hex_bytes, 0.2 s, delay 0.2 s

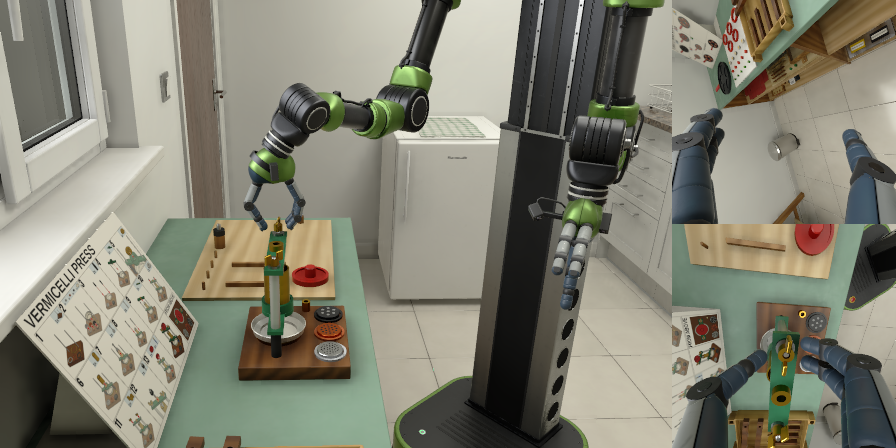R -115 437 1107, 5 100 2, 98 -5 21, 36, tips 0 -27 146, 12 26 146, -12 26 146. L 365 425 819, -34 70 -63, 33 71 62, 126, tips 0 75 145, 12 -74 147, -12 -74 147. Base. Camera 683, 0 37 93, 100 -1 0

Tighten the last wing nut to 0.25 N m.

80F87879D800800800B58800800800800800800800800800800800800800800800000800800800800800800800800800800800800
